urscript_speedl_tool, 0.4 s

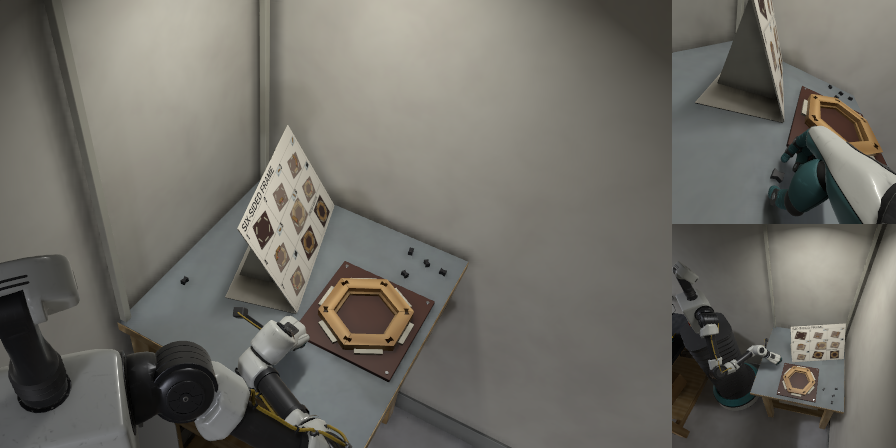R -39 1365 964, -21 97 14, 54 0 84, 23, tips 15 20 124, 15 72 126, 6 43 74, -10 41 66, -21 39 59. Base. Camera 1390, 5 70 71, 100 -7 0

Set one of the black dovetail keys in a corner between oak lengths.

speedl(in_tool([-0.002, -0.001, 0.009, 0.00, 0.00, 0.00]), a=5)
rq_move(222)
set_thumb([0.002, 0.010, -0.001])
set_index([0.002, -0.011, -0.002])
set_middle([0.000, 0.000, 0.000])
set_ring([0.000, 0.000, 0.000])
set_little([0.000, 0.000, 0.000])
set_base([0.000, 0.000, 0.000])
